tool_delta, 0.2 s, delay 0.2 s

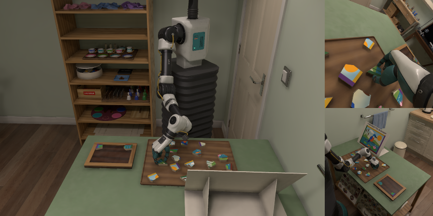R -16 872 1017, -1 100 -1, -87 -2 -50, 20, tips 15 22 124, 15 71 126, 6 43 74, -10 40 66, -21 39 59. Base. Camera 898, 0 48 88, 100 1 0

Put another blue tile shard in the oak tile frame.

R500500500500500500483t501508499i501491499m500500497r500500497l500500498 B500500500
